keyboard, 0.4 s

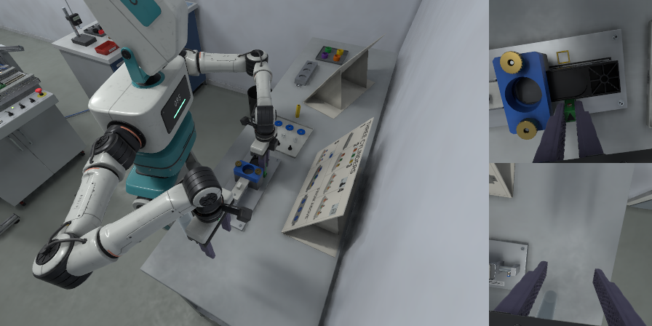R -96 664 276, 0 100 0, -47 0 -88, 72. L 45 798 634, 0 100 0, 47 0 88, 15. Base. Camera 872, -3 77 63, 100 4 0

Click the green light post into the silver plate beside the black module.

L> f3 x15
